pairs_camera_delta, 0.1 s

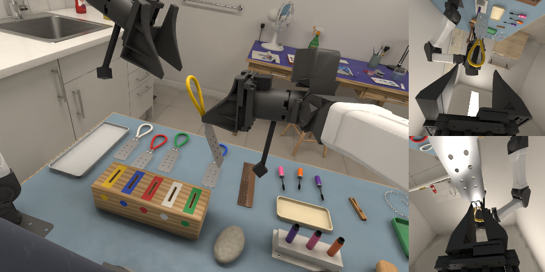R 9 -36 482, -93 -17 32, -37 42 -83, 17. L -71 -131 469, 80 59 -4, 35 -41 84, 75. Camera 489, 13 -81 -57

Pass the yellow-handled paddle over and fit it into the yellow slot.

R: position x=-1 y=-1 z=-3 rotation rx=+1.0 ry=-1.0 rz=-0.3 grip=-10 | L: position x=-2 y=+3 z=-1 rotation rx=+0.3 ry=+0.1 rz=+0.9
